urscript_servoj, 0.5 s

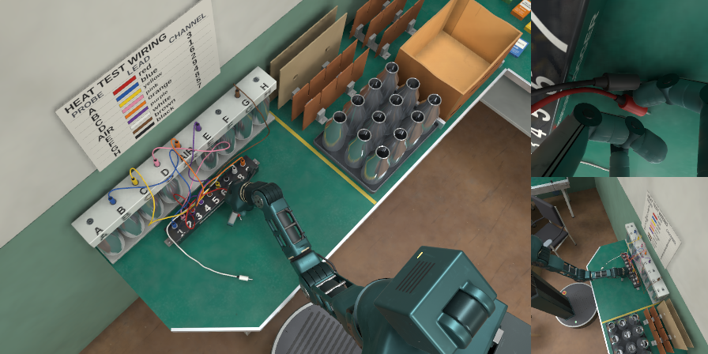R joints 27 21 82 22 -61 169, 559 -160 7, 16 20 -97, -96 26 -11, 32, tips 0 29 105, 19 11 136, -19 11 136. Torso joints 627. Base. Camera 204 224 1505, 21 -33 -92, -84 -54 1
servoj([0.4680, 0.3675, 1.4398, 0.3838, -1.0570, 2.9560])
rq_move(199)
set_thumb([0.000, 0.029, 0.105])
set_index([0.019, 0.011, 0.136])
set_middle([-0.019, 0.011, 0.136])
set_torso([0.627])
set_base([0.000, 0.000, 0.0000])

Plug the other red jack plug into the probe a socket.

servoj([0.4557, 0.3808, 1.4176, 0.3779, -1.0413, 2.9644])
set_thumb([0.000, 0.030, 0.106])
set_index([0.019, 0.010, 0.136])
set_base([0.000, 0.000, 0.0002])
